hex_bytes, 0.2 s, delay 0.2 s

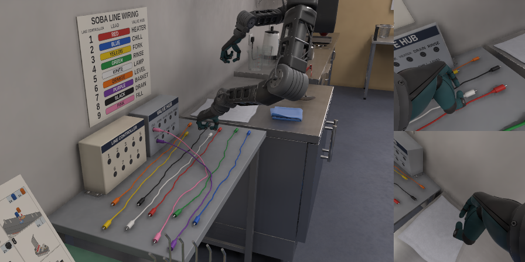R 176 407 1867, 20 98 -5, -95 21 22, 4, tips 17 33 106, 18 61 108, 6 43 74, -10 40 66. L 51 631 1522, 11 96 27, 93 0 -36, 5, tips 18 -33 106, 18 -61 108, 6 -44 74, -10 -40 66. Base. Camera 672, 0 39 92, 100 0 0

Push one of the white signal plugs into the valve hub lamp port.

800800800800800800F378008008008008008008008008008008008007EA81789A800800800F1F800800800800800800800800800800800800800800800
